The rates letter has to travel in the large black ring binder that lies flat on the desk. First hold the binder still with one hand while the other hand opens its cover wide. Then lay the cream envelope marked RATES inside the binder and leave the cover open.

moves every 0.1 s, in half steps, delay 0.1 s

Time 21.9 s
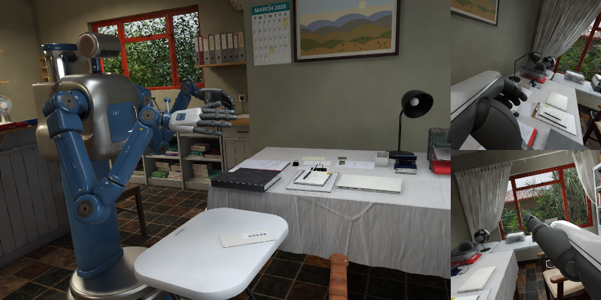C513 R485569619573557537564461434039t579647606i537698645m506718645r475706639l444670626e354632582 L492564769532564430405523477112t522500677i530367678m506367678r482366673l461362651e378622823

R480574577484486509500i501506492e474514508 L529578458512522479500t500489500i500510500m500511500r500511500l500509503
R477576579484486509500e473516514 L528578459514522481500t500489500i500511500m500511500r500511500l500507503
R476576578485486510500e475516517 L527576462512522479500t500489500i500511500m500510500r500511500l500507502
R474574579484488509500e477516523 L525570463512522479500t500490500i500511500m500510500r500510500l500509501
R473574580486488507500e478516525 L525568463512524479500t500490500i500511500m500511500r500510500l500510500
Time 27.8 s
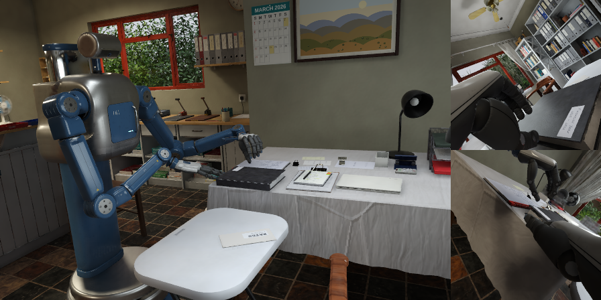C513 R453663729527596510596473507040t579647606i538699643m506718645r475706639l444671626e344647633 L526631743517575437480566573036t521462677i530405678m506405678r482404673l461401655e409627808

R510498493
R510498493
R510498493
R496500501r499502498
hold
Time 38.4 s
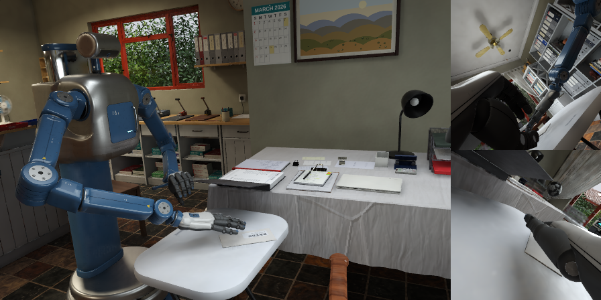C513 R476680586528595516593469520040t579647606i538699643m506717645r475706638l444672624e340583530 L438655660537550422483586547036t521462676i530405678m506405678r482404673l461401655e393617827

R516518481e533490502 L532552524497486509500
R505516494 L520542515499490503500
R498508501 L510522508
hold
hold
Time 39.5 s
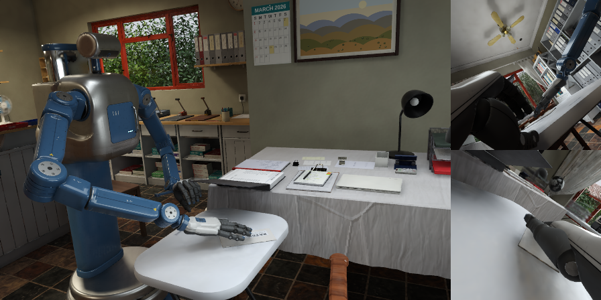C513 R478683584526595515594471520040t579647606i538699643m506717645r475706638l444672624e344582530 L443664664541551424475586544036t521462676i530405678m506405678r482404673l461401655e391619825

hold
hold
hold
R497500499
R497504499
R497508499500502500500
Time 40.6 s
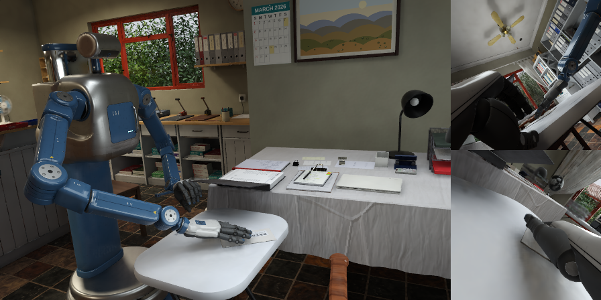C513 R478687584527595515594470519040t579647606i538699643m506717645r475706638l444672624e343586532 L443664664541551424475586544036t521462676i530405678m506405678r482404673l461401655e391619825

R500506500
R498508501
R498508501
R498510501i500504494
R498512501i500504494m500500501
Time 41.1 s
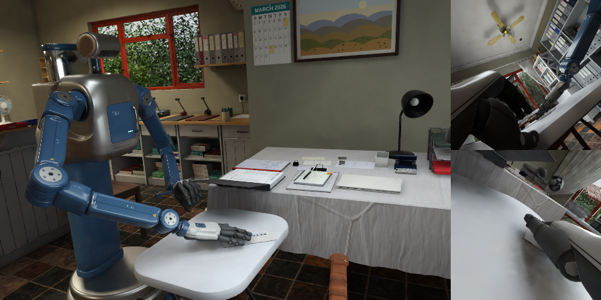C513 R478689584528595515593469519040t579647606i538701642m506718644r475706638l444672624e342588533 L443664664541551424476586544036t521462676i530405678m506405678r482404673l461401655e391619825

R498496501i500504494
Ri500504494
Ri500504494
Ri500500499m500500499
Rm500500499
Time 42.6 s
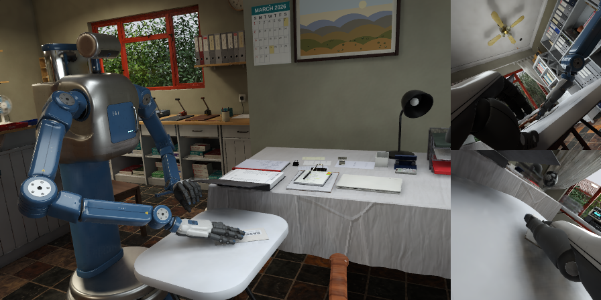C513 R467689594529595512595470507044t579647606i539705637m506720642r474708636l444672624e326603540 L443664664541551424476586544036t521462676i530405678m506405678r482404673l461401655e391619825

R427506570498522501500i500504494m500496504l500499500
R428506572498524504500i499498504m500496505
R428508572498524504500i499495507m500496504
R428508572498524504500m500496505r501496504l499504494
R428508575501524504500r500496504l499505493
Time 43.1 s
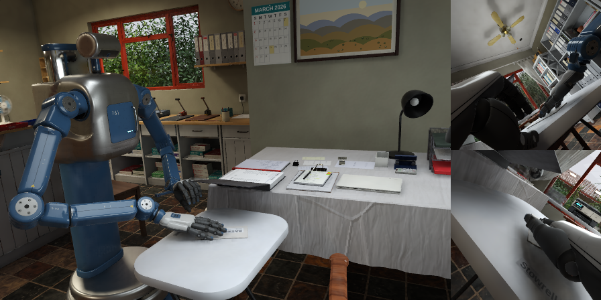C513 R449689611532595504594469487042t579647606i538704637m507718644r475706638l444670627e306620557 L443664664541551424476586544036t521462676i530405678m506405678r482404673l461401655e392619825

R429506573501524504500l499506492
R429506573499524506500
R429508573499524506500l500503496
R429508573502524506500r500497504
R436506569502524506500m499496505l500499500
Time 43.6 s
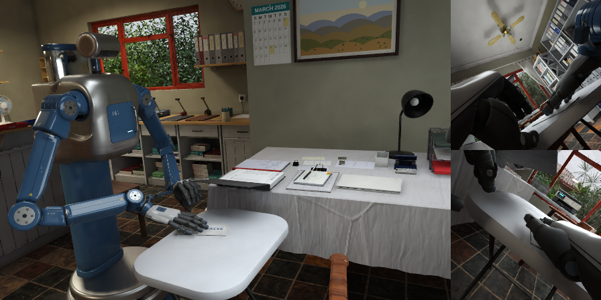C513 R432689629533594497589468467042t579647606i538703637m507719644r475706637l444672624e290632578 L443664664541551424476586544036t521462676i530405678m506405678r482404673l461401655e391619825

R443506562502522506500r500496505l499503496
R454508549500518507500
R463508538502512506500m499497503l499504494
R476508524502508506500l499503495
hold
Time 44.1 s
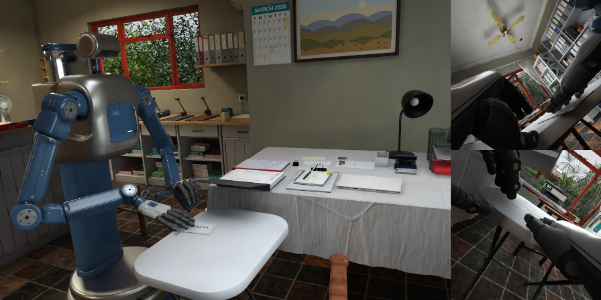C513 R421689640532595492583468455042t579647606i538703637m506718644r475706638l444672624e283637595 L443664664541551424475586544036t521462676i530405678m506405678r482404673l461401655e391619825

R494506502m499496504l500502496
Rm499495505r501496504
hold
R497502499 Lt500497500i500504500m500503500r500504500l500504500
R497496499l499503495 Lt500498500i500502500m500501500
R497486499m499495506l499503495e506498491 Lt501488497i500507498m500503499
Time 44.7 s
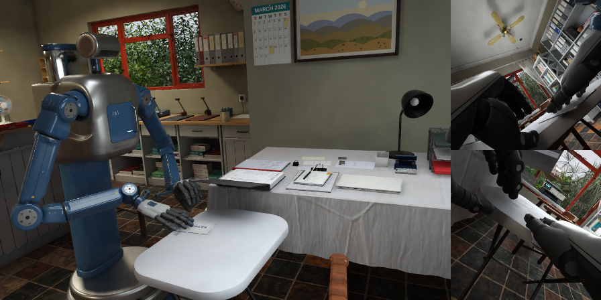C513 R421689640531595492583469455042t579647606i538703637m506718644r475705638l444672625e283637595 L443664664541551424475586544033t521461676i530407678m506406678r482407673l461403655e391619825

R497474499e508498490 Lt500499500i500502500m500502500
R498460497e506498491 L491500494t500498500i500502500m500501500
R495448493m500502498r500502498l500503496e503498491 L476506483500498500500t501491498i500506499m500503499
R484444477m501504496r499503497e492488474 L457512469t500501501i500499500m500501500
R466446451m501504496e472468449 L440518456499496498500t500496499i500503499m500502500
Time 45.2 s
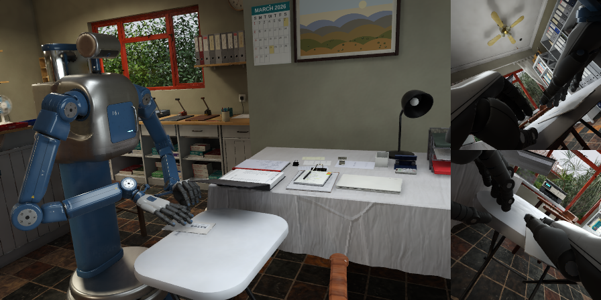C513 R420680639529595493584471454040t579647606i538703637m506715648r475704641l444671625e283636592 L440665662541551424475586544019t522451675i530413677m506409677r482408673l461405655e387622822

R451454429m500502497l499503496e454448430 L433520449t499507502i500496501m500499501
R442464421e445436421 L429524447502496499500
R445472424e446432423 L437522444502496499500
R452478434e455434432 L446520440500496500500
R462482449e467444445 L471514440
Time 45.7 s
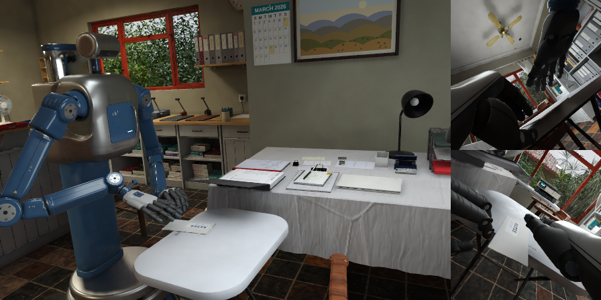C513 R408670621530595494584471454042t579647606i538703637m506718645r475705639l444671625e270620573 L425671648545550426474586543027t521457677i530410678m506409678r482408673l461405655e372632809

R471488462e475456461 L500508444
R483492475e486472476 L520502455
L522498468
L515498483
L505498494500500500500
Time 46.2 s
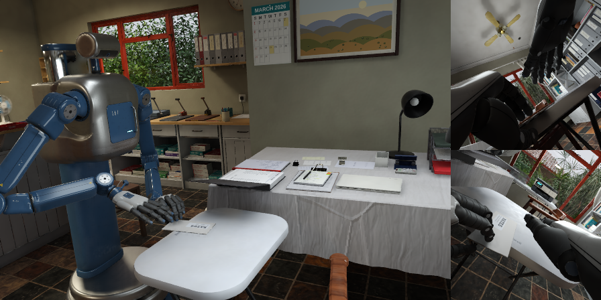C513 R403668614529595494584471454042t579647606i538704637m506718644r475705639l444671625e266613567 L426673636545550426474586543027t521457677i530410678m506409678r482408673l461405655e371638799

L500498500
hold
hold
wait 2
L501500504
hold
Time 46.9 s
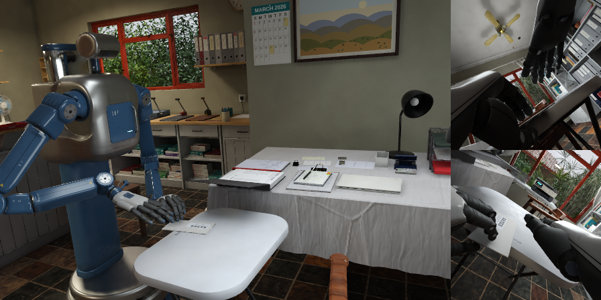C513 R403668614529595493584471454042t579647606i538704637m506718644r475705639l444671625e266613567 L426673635545550426474586543027t521457677i530410678m506409678r482408673l461405655e371638799

hold
hold
Lt500496500i500503500m500503500r500504500l500504500
Lt500495500i500505500m500505500r500505500l500505500
Lt500495500r500505500l500505500
Lt500496500i500505500m500505500r500505500l500505500
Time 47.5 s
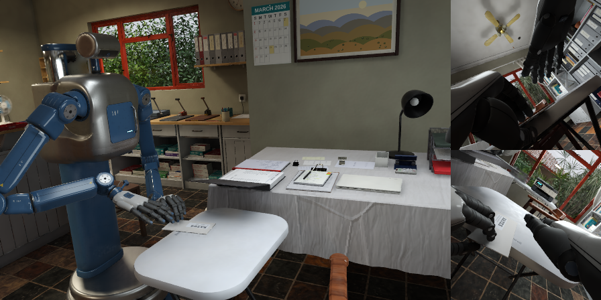C513 R403668614529595493584471454042t579647606i538704637m506718644r475705639l444671625e267613567 L426673635545550426474586543018t522453677i530414678m506413678r482413673l461410655e371638799

Lt500496500i500505500m500505500r500505500l500505500
Lt500496500i500505500m500505500r500505500l500506500
Lt500496500i500505500m500505500r500505500l501506500
Lt500499500i500501500m500501500r500505500l501505500
Lt500496499i500502499m500501499
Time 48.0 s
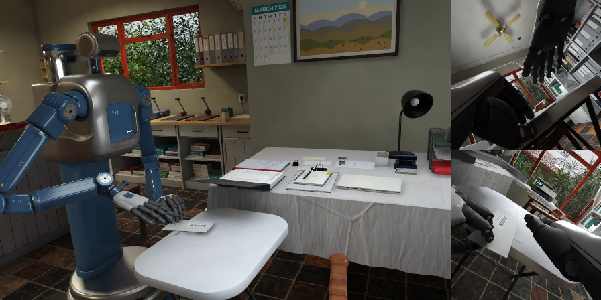C513 R403668614529595493584471454042t579647606i538704637m506718644r475705639l444671625e267613567 L426672635545550426474587543010t522450677i530419679m506418679r482421673l461419655e371638799

Lt501491497i500504498m500502498
Lt501489496i500506497m500503498r500502499
Lt501491497r500503499
Lt500493498i499508498m500505498l500501500
hold
hold
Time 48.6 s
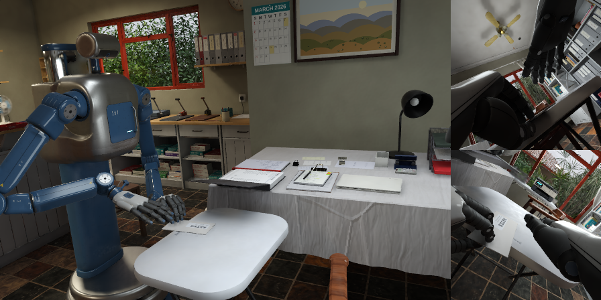C513 R403668614529595493584471454042t579647606i538704637m506718644r475705639l444671625e267613567 L426672635545550426474587543006t522446676i529419678m506418677r482422673l461421655e371638799

Lm500504499
hold
L499488503
L502464503498502501500
L500434510493508500500
L494414526486514497500
L486410539481522494500t500493498r501502499l500501500
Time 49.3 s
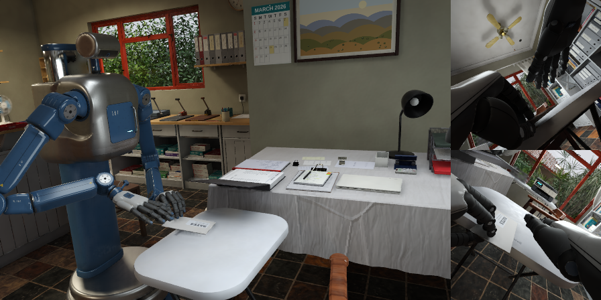C513 R403668614529595493584471454042t579647606i538704637m506718644r475705639l444671625e267613567 L426663636543547423476588541002t522445675i529421678m506421677r482423673l461421655e375635804

L481416547475526493500
L483424549474528491500i500505498
L483432549474528491500i500506498l500501500
L483434549475530488500t500496499
L483434549474530487500e608442525
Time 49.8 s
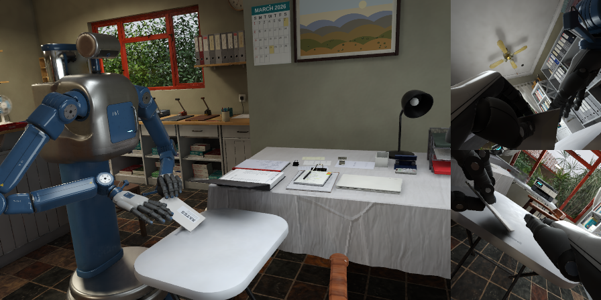C513 R403668614529595493584471454042t579647606i538704637m506718644r475705639l444671625e266613567 L420642647527527408491596526000t522443675i530422678m506422677r483424672l461422655e404621819

L490430548475528485500m500501500e599444519
L496426547476528483500e585444517
L508418546479526480500e576442518
L521410544482522478500t500495499e568436521
L539410541490514478500e558430528
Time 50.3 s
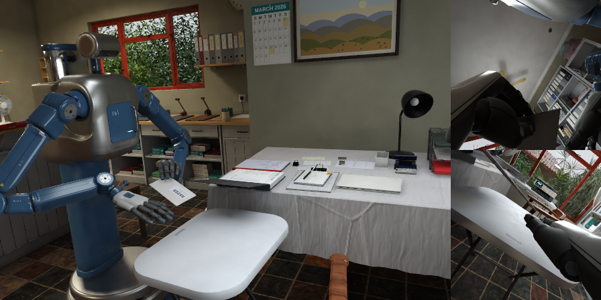C513 R403668614529595493584471454042t579647606i538703637m506718644r475705639l444671625e266614567 L418622659508506401510599507000t522443675i530422678m506422677r483424672l461422655e425606825

L555412537496506481500i500506498m500501500e547424533
L568422535503496483500e536420538
L577434534508488487500
L584446537510484490500i499507498m500502499l500501500
L589458540512480496500
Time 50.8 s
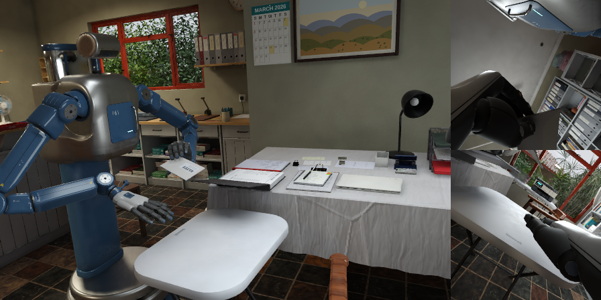C513 R403668614529595493584471454042t579647606i538704637m506718644r475705639l444671625e266613567 L435602669509508401525596510000t522443675i530422678m506422677r483424672l461422655e433584836

L591468544514478500500
L591480547516478501500
L590488552514478503500
L588498556515476507500
L585506560514478510500
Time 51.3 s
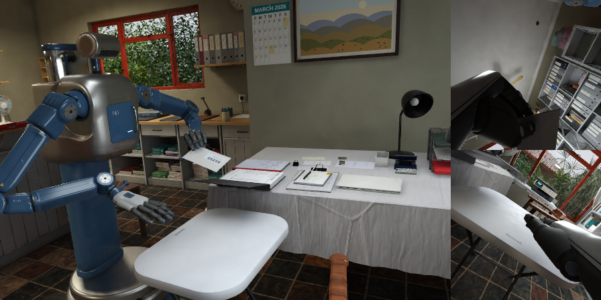C513 R403668614529595493584471454042t579647606i538704637m506718644r475705639l444671625e266613567 L459598681525522406520594527000t522443676i529422678m506423677r483424672l461423655e434561845

L582514565512480511500
L578522567511480512500
L575528570511482512500
L570536573509484513500
L566542574507486514500
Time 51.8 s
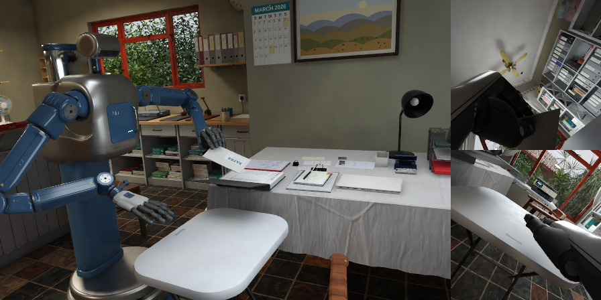C513 R403668614529595493584471454042t579647606i538704637m506718644r475705639l444671625e266613567 L481604699536536414504592540000t522443676i529422678m506423677r483424672l461423655e434544849

L561550574506486515500
L556556573506488515500
L549564573506490515500
L544570570503492515500
L535574561502494513500m500503499l500501500
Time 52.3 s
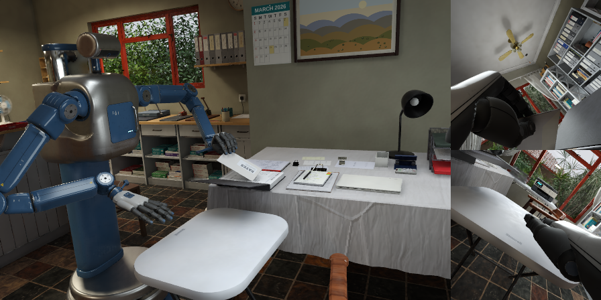C513 R403668614529595493584471454042t579647606i538704637m506718644r475705639l444671625e266613567 L495618718537545418488589543000t522444676i529423678m506423677r483424672l461423655e433542849

L526576548502496510500
L514568531502498506500
L505556518501498504500t501492498i500506498r499499500
L500536507
L498516501
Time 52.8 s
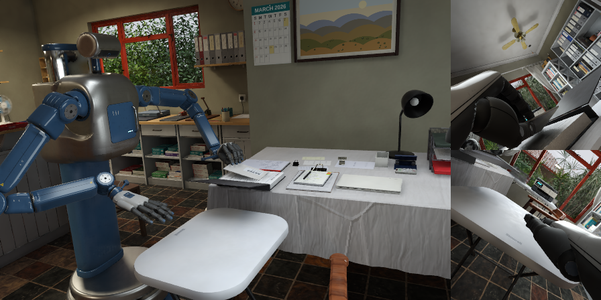C513 R403668614529595493584471454042t579647606i538704637m506718644r475705639l444671625e266613567 L501636727535547419481588543001t521446676i530424678m505424677r482424672l461424655e432553848

L497502499
hold
hold
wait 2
L496496498
Lt501490497
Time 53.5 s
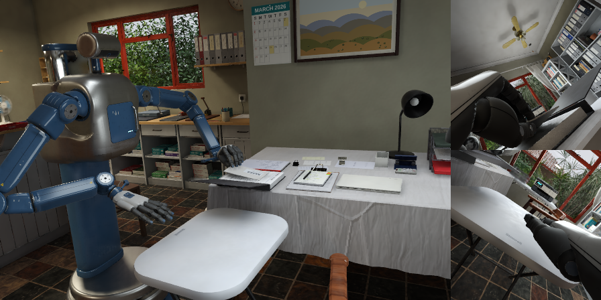C513 R403668614529595493584471454042t579647606i538704637m506718644r475705639l444671625e266613567 L500637727535547419481588543001t522446677i530424678m505423677r482424672l461424655e432553848

hold
hold
L508494494
L519490489
L527494483502500499500
L527500483
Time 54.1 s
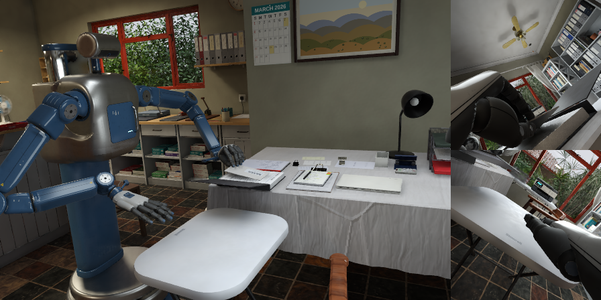C513 R403668614529595493584471454042t579647606i538704637m506718644r475705639l444671625e266613567 L503636725535547419481588543001t522446677i530424678m505423677r482424672l461424655e433555848

L518500490
hold
hold
hold
L498494497506500501500t500492498i500503499
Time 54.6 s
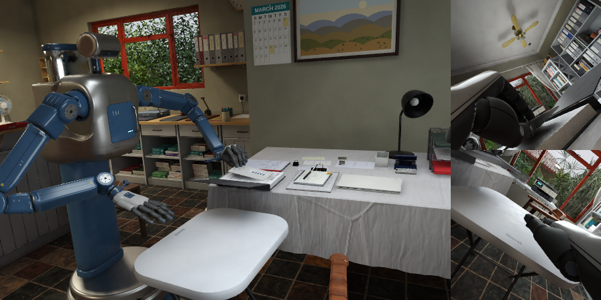C513 R403668614529595493584471454042t579647606i538704637m506718644r475705639l444671625e266613567 L506636724535547419481588543001t522446677i530424678m505423677r482424672l461424655e433557847

L498488494511500505500t500497500i500501500m500501500
L502484492517500507500t500501500i500499500m500499500
L503484491524500510500r500499500l500499500
L502486489530500511500t500500499i500499500m500499500r500498500l500498500
L500486493531500513500t500500499i500499500m500499500
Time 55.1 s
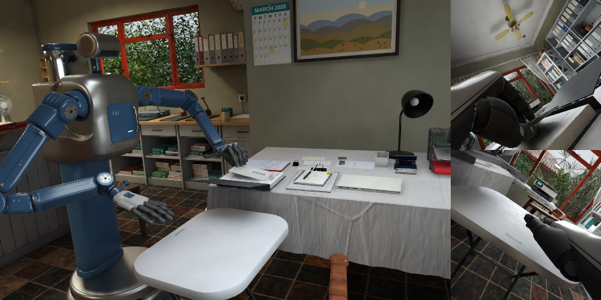C513 R403668614529595493584471454042t579647606i538704637m506718644r475705639l444671625e266613567 L507635722532560427476580555005t521449677i530422678m505422677r482423672l461424655e434547848

L499488496531498513500t500501499i500497500m500497500r500496500l500496500
L500490500531498513500t500504499i500492500m500493500r500492500l500492500
L496492505531500513500t500507499i500487500m500489500r500489501l498486500
L495490513527500511500t500511499i500484499m501487499r500488501l500487500
L489484520522500507500t500511500i500488500m500488500r500488501l500489500
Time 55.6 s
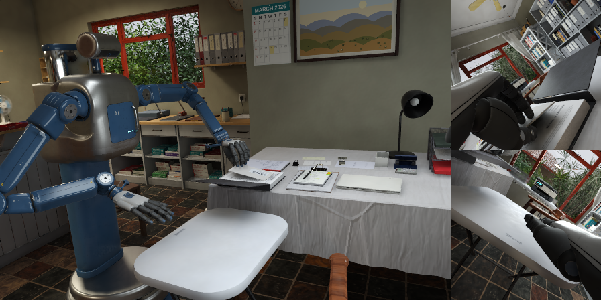C513 R403668614529595493584471454042t579647606i538704637m506718644r475705639l444671625e266613567 L506635723523581446468559574023t521456676i530411678m505412677r482413672l460412655e434534849

L487478526516500506500t500510500i500491500m500490500r500488500l501487500
L485464525t500509501i500492501m500491501r500489500l500486500
L488446518t500510500i500491500m500490500r500489500l500486500
L490432514500500500500t500510500i500490500m500489500r500489500l500488500e482432503
L490424514t500511500i500490500m500489500r500489500l501490500
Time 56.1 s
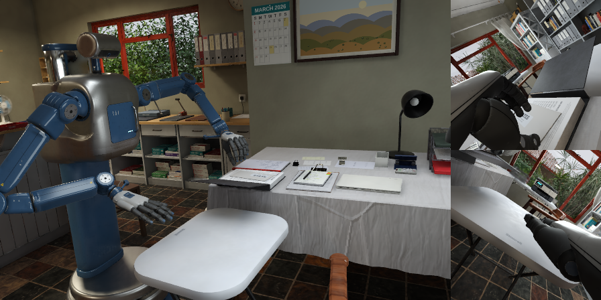C513 R403668614529595493584471454042t579647606i538704637m506718644r475705639l444671625e266613567 L504626729520586454466550579056t521472677i530395678m506395677r482394673l461391655e431517849

L491424511t500511500i500489500m500489500r500489500l500490500
L491428508t500512500i500489500m500489500r500489500l500491500
L493442505t500511500i500489500m500489500r500489500l500490500
L495456503t500511500i500489500m500489500r500489500l501493499
L497474502t500511500i500489500m500489500r500489500l501493498
